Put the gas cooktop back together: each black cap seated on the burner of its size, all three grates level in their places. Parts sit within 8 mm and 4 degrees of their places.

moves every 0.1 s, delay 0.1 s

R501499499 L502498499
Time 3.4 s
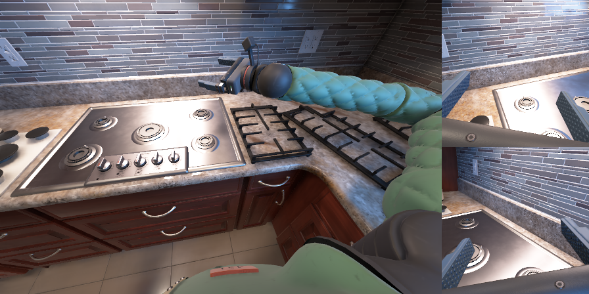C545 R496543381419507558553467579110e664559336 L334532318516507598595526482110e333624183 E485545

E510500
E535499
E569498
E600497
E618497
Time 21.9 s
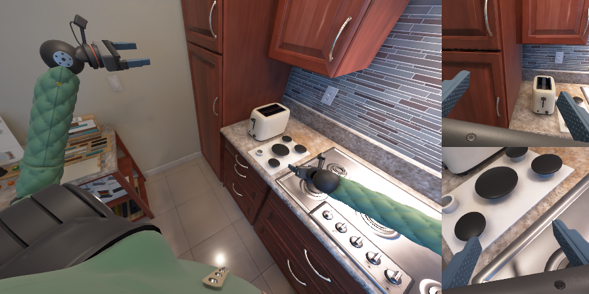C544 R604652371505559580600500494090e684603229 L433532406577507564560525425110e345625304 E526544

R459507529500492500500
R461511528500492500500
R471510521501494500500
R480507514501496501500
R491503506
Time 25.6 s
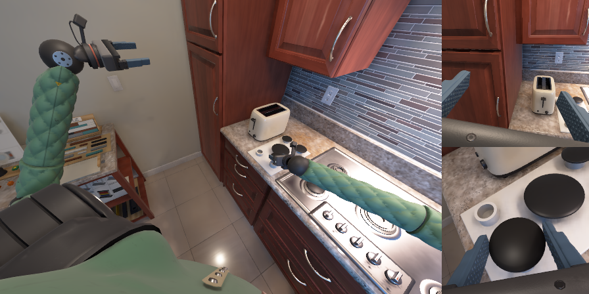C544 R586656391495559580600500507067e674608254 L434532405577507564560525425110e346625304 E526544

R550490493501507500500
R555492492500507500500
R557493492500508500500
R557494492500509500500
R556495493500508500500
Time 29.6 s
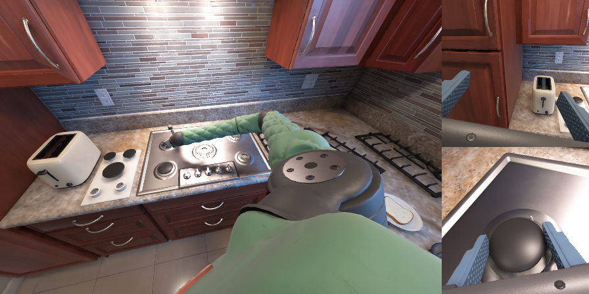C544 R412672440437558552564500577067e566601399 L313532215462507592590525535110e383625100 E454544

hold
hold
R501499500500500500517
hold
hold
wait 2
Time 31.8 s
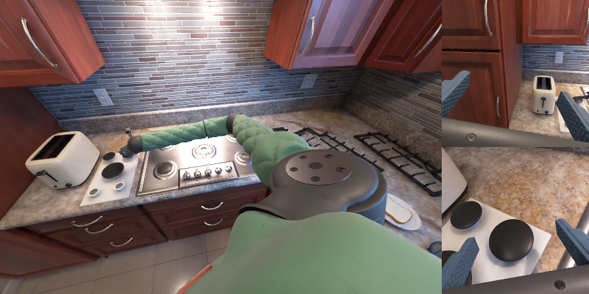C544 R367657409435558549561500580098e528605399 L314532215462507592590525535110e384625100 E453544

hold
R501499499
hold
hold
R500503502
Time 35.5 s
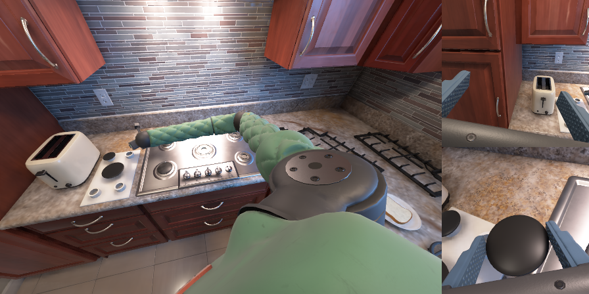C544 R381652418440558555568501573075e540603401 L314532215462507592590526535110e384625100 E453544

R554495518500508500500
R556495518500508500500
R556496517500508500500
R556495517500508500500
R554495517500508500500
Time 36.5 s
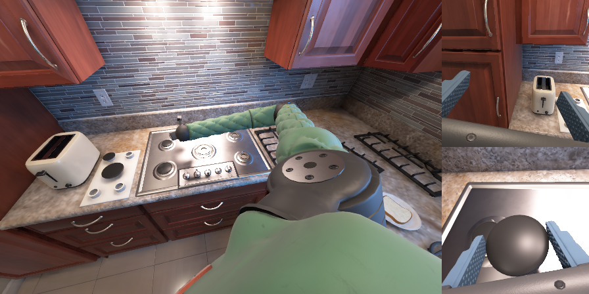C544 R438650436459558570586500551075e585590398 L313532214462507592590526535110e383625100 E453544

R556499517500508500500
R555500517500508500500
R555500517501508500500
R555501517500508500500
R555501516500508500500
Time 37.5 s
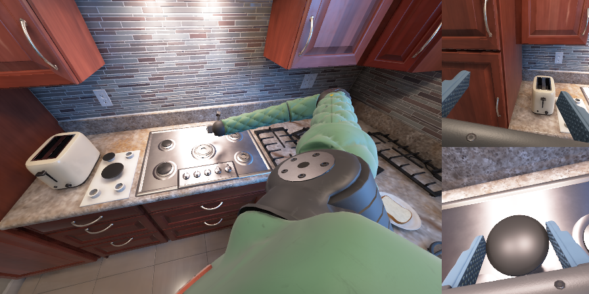C544 R496652454481558579597500524075e620570385 L313532215462507592590526535110e383625100 E453544

R554504515500508500500
R553511515501507500500
R548518513501507500500
R538522510500506500500
R526523507500504499500
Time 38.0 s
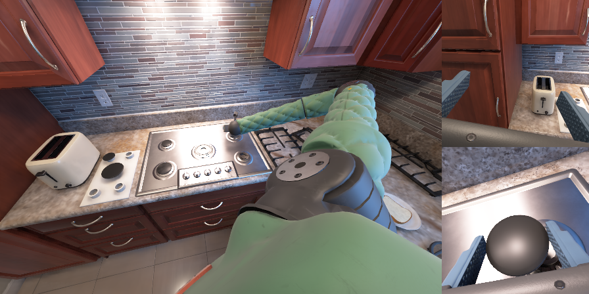C544 R524658462492558581599500510075e630561378 L312532215462507592590526535110e382625100 E453544

R513520503
R505516500500501500500
R501512498
R501511498
R501509498
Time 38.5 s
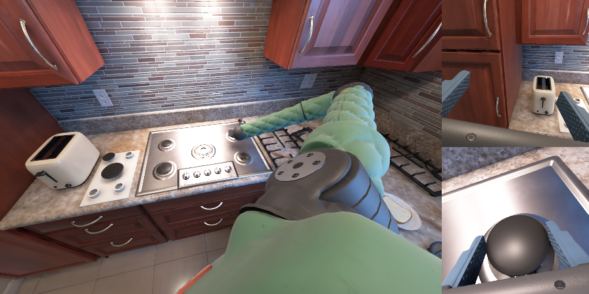C544 R531669464495558581600500506075e629564379 L312532215462507592590526535110e382625100 E453544

R500506498
R500502498
hold
hold
R500499499500500500517
hold
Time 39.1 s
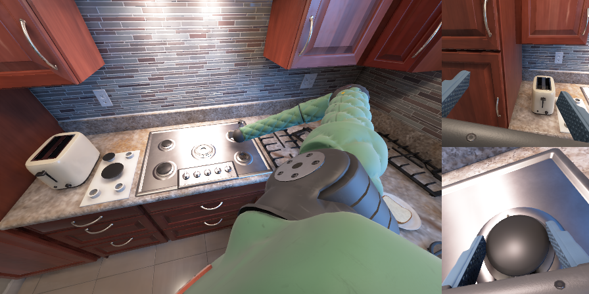C544 R531672464495558581600500506075e628566379 L312532215462507592590526535110e382625100 E453544

hold
hold
R501496499
R500486496
R497475493500499500511
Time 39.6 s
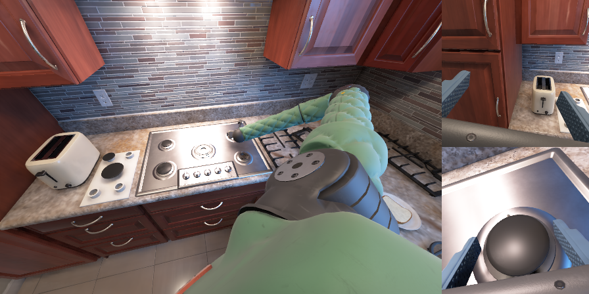C544 R531672464495558581600500506092e628566379 L312532215462507592590526535110e382625100 E453544

R486466488498497500500
R473464483496495499507
R463468479494494499500
R456476476493493498500
R453487475493492498500
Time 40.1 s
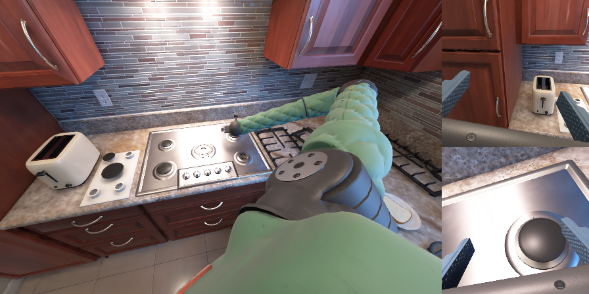C544 R520657457490562577599500512110e630561378 L312532215462507592590526535110e382625100 E453544

R449493474493491498500
R450497473492492497500e475519517
R450496472492492497500
R448495472492491497500
R449497472492491498500
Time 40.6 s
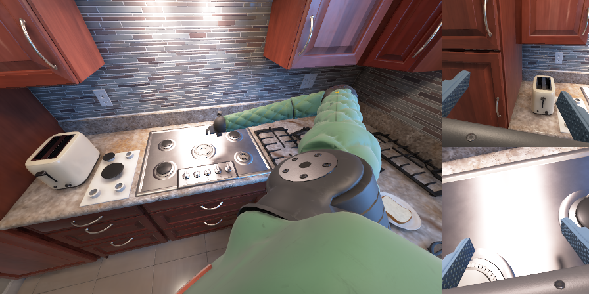C544 R494653444483573566596498527110e620569385 L312532215462507592590526535110e382625100 E453544

R449496472493491498500
R451497472493492497500
R451498472492492497500
R451498473492492497500e456517517
R451498473493492497500
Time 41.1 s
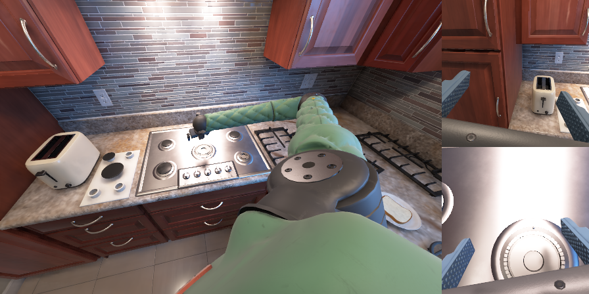C544 R466652429478583552590498542110e602580394 L313532215462507592590526535110e383625100 E453544

R452498473494492496500
R452499472493491496500
R451500472493491496500
R452500473494492496500
R452501473494492496500
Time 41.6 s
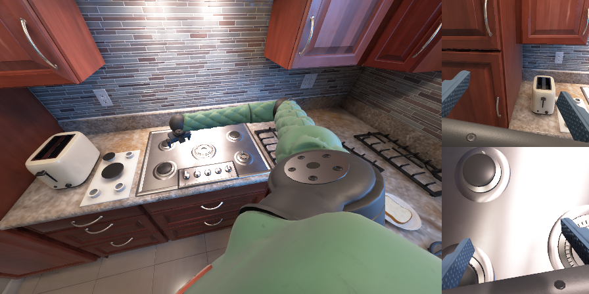C544 R440652415477590537583498556110e578588401 L313532215462507592590525535110e383625100 E453544

R452501473493492495500
R453501474494492495500
R453502473494492495500e440509501
R453502473494491495500e439507499
R452502473494491495500
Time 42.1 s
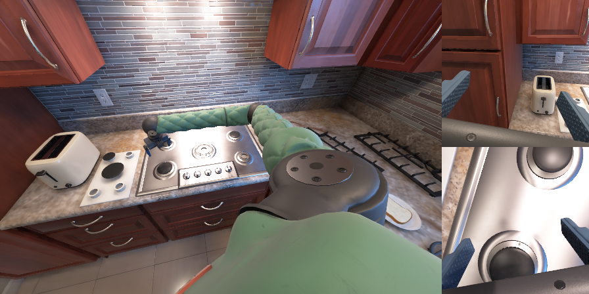C544 R414654401482596523573498568110e550595403 L313532215462507592590525535110e384625100 E453544

R454502474495492495500
R453502472494492494500
R454502474494492494500
R453503474495491495500
R453506474495491495500
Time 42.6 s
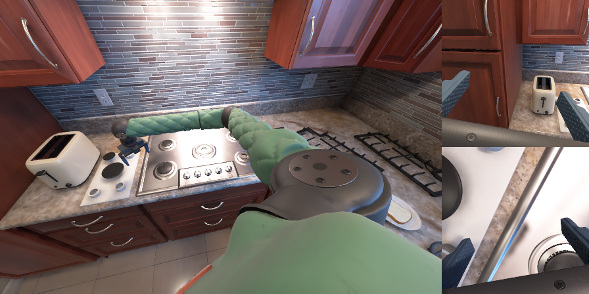C544 R388655387490599510561499579110e519598400 L314532215462507592590525535110e384625100 E453544

R456511475495492495500
R460515477496493495500
R470515482497495496500
R481511488498497498500
R492505495500498499500
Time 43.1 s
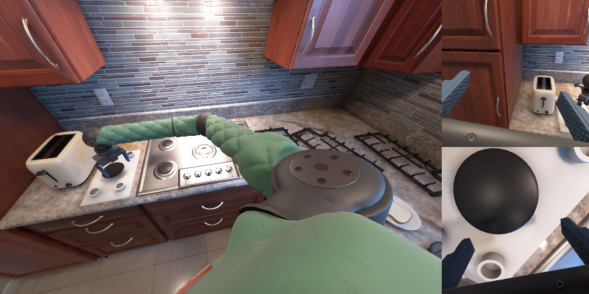C544 R365662374499600500549500587110e492601390 L314532215462507592590525535110e385625100 E453544

hold
R502498500500500501500
hold
R501500500
R499508501
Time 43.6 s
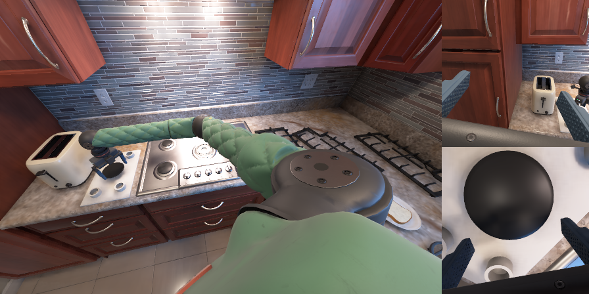C544 R363664373500600500548500588110e489602388 L314532215462507592590526535110e384625100 E453544

R497516502
R495516504
R494509505
R493503505e485497493
R493500504e485497493
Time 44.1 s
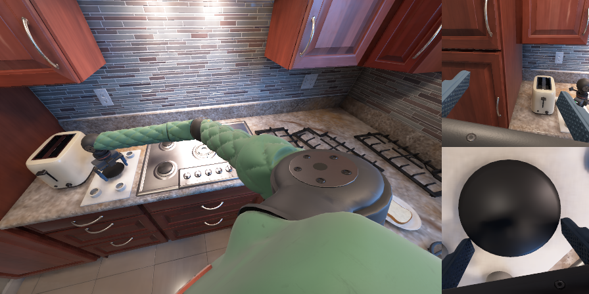C544 R360670375500600500548500588110e487604386 L314532215462507592590525535110e385625100 E453544

R496498503
hold
hold
R502499500500500500490
R502499500500500500490
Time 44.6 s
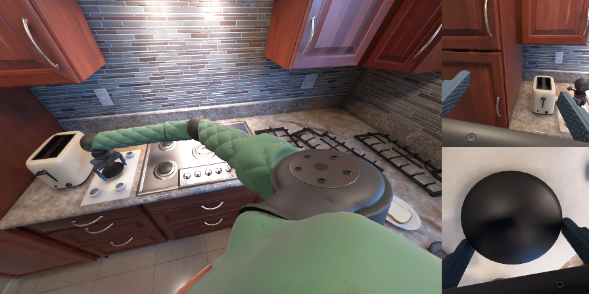C544 R358671376500600500548500588110e485603386 L314532215462507592590525535110e384625100 E453544

R501499500500500500490
hold
R501497500
R502492500
R502484500
R501475500
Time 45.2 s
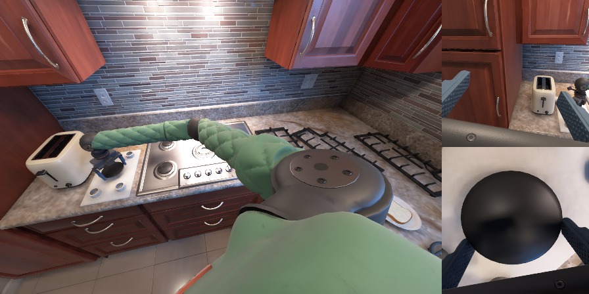C544 R358669376500600500548500588110e485602385 L314532215462507592590525535110e385625100 E453544

R501471500
R502474500
R502481500
R501489500
hold
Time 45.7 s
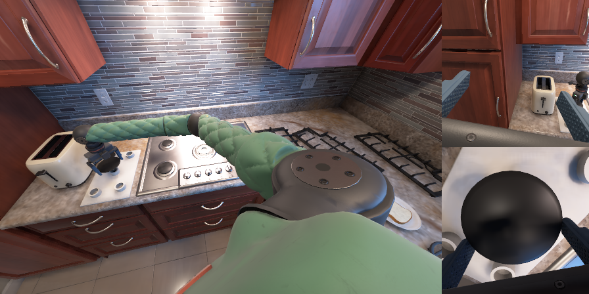C544 R358658376500600500548500588110e485598388 L314532215462507592590526535110e385625100 E453544

R501498500
hold
R504496501
R514495504500501501500
R526493509500502501500
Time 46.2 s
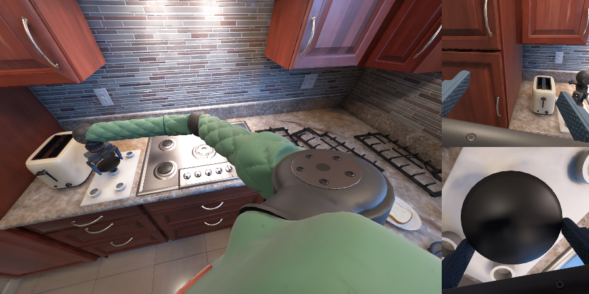C544 R359658376500600500548500588110e486598388 L314532215462507592590525535110e385625100 E453544

R540492514500503501500
R550491517500503500500
R554493519500504500500e543497517
R553493519500504500500e543497515
R552494518500504500500e543497513
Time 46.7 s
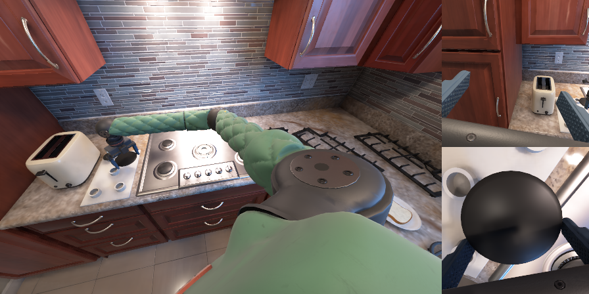C544 R382655384499600500553500585110e506597396 L314532215462507592590526535110e384625100 E453544

R553494519500503500500
R553494519500503500500
R553495519499504499500
R554497518499504499500
R555497519500504500500
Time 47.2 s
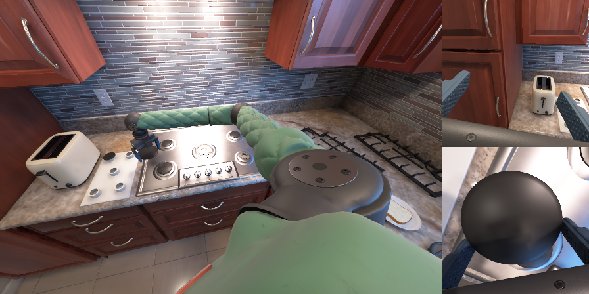C544 R409653394500600500559500581110e533595403 L314532214462507592590525535110e384625100 E453544

R554498519500504500500
R553499519500504500500
R554500520500504500500e546488500
R552500519500503500500
R552501518500503500500
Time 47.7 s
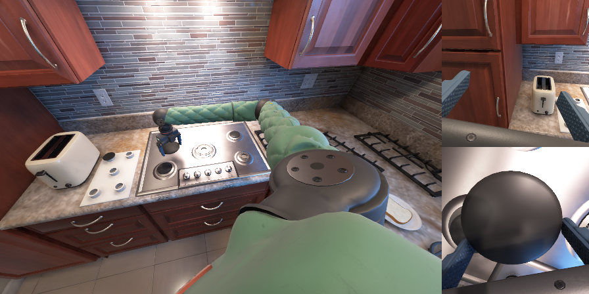C544 R437654404499600500564500576110e561590403 L313532214462507592590526535110e384625100 E453544

R554502519500504500500
R554502519500504500500
R554503519500504500500
R553508519500504500500
R549514518500503500500
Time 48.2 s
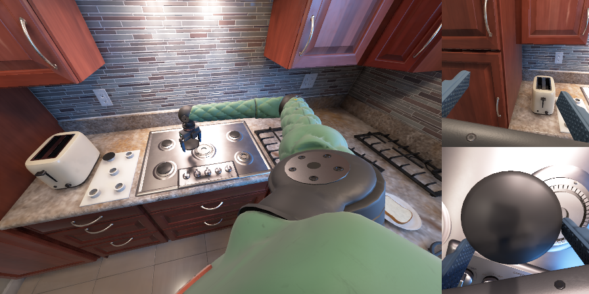C544 R465656414499600500570500572110e587583399 L313532214462507592590526535110e383625100 E453544

R540519514501503500500
R529521510
R516520505500501500500
R506517501
R501513499
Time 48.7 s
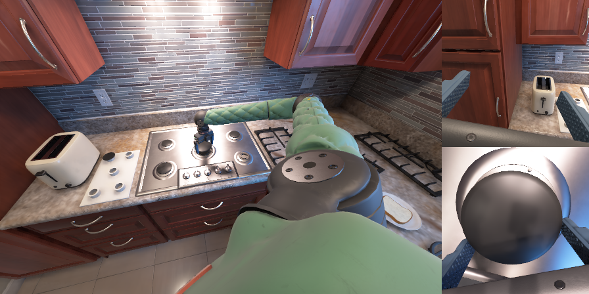C544 R480667419500600500572501569110e600580394 L313532215462507592590526535110e382625100 E453544

R500510499e494503502
R501508499
R501506499
hold
hold
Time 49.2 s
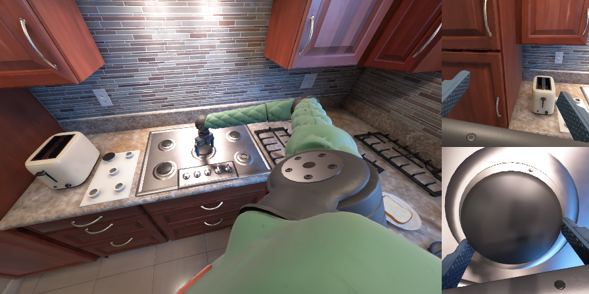C544 R480674419500600500572500569110e599582394 L313532215462507592590526535110e383625100 E453544

hold
R501499500500500500510
hold
R501498499
R504491496
R505482493501500501491
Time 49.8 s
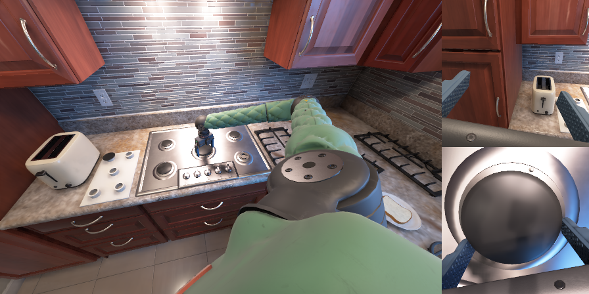C544 R480673419500600500572500569110e599582394 L313532215462507592590526535110e383625100 E453544

R495472493502499502500
R481466493503499503481
R464466494504498505500
R453473495506498506480
R445481495507497507500
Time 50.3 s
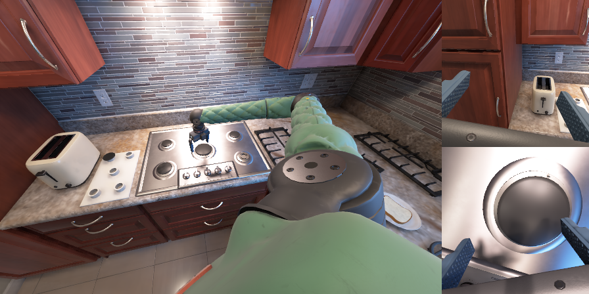C544 R470659416494600505571501571110e598580396 L313532215462507592590526535110e382625100 E453544

R443489494507497508500e459513512
R443493493507497509500
R442493494508497509500
R443494494508497509500
R442494493507497509500
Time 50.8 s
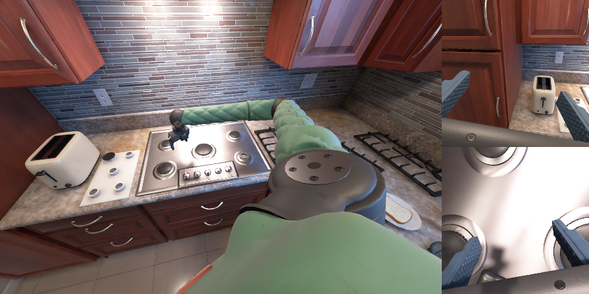C544 R440654413480596518567500574090e579587401 L313532215462507592590525535110e383625100 E453544

R442495493507497509500
R443496495507498508500
R442496494507497509500
R444497494507497509500
R444498494507497509500
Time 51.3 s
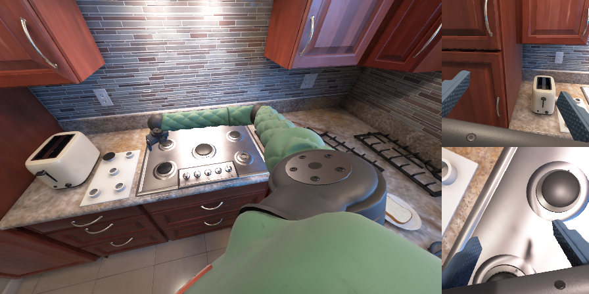C544 R408652410464589528563501578090e556595403 L313532215462507592590525535110e384625100 E453544

R444499494507497509500
R443500494507497510500
R443501493507497510500
R444501493506497509500
R445502494506497509500
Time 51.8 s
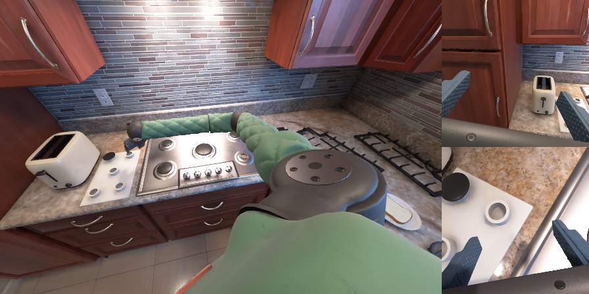C544 R377652407449578536558501581090e533603400 L313532215462507592590525535110e384625100 E453544

R445502494507498510500
R444504493507498510500
R446506493506497509500
R450509494506497508500
R461510496505498507500
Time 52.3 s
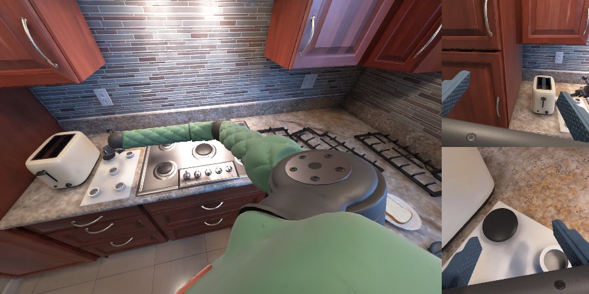C544 R346655404436565541554500584090e510610393 L314532215462507592590525535110e384625100 E453544

R475508497503499505500
R490503499501499503500
hold
R502499501
hold
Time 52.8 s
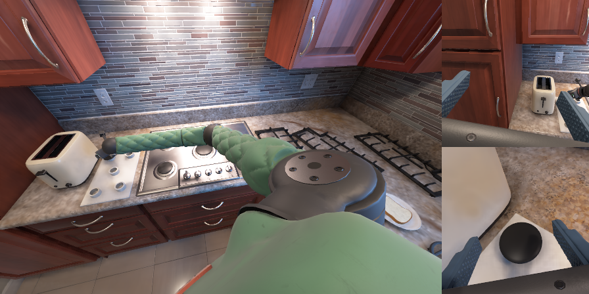C544 R337658403431559542552500585090e501614388 L314532215462507592590526535110e384625100 E453544

R501500500
R499506502
R497513504
R495517504
R495517504
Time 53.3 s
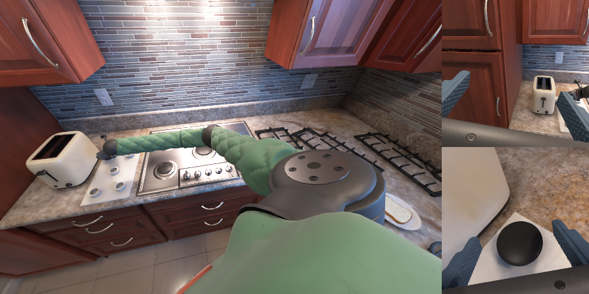C544 R335662404431559542552500585090e500615387 L314532215462507592590525535110e384625100 E453544

R496515503
R498512504501501500500
R499505502
R501501500
hold
